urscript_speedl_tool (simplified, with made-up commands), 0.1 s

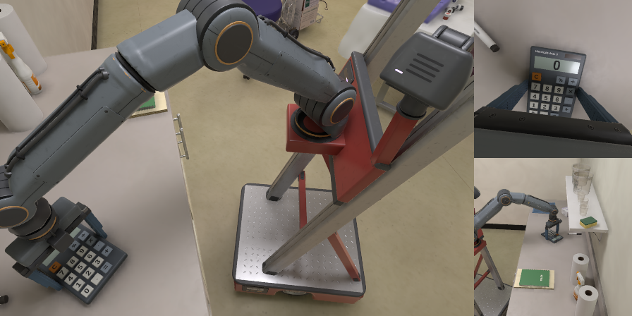R -365 683 237, 0 100 -1, 50 1 87, 124. Camera 698, -1 80 61, 100 1 0

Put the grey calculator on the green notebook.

speedl(in_tool([0.032, 0.048, -0.136, 0.02, 0.00, -0.09]), a=5)
rq_move(29)
